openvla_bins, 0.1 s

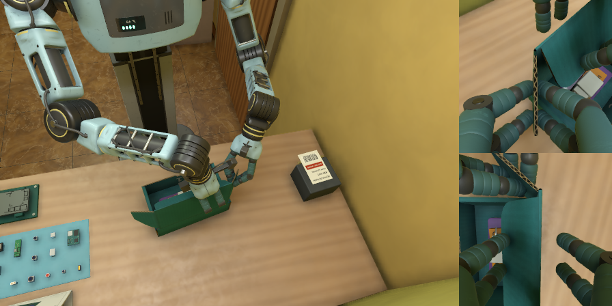R -54 111 782, 11 48 87, 42 77 -48, 46, tips 19 -33 131, 19 29 131, -19 31 131, -19 -41 131. L 14 74 834, -33 88 34, -92 -38 10, 0, tips 19 5 131, 19 -7 130, -19 -7 131, -19 5 131. Base. Camera 915, 11 -50 -86

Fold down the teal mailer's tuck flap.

124 119 117 128 129 130 78 128 130 128 128 126 128 128 126 128 128 131 127 129 127 128 127 131 133 0 128 132 129 128 123 130 128 122 130 128 133 130 128 128 128
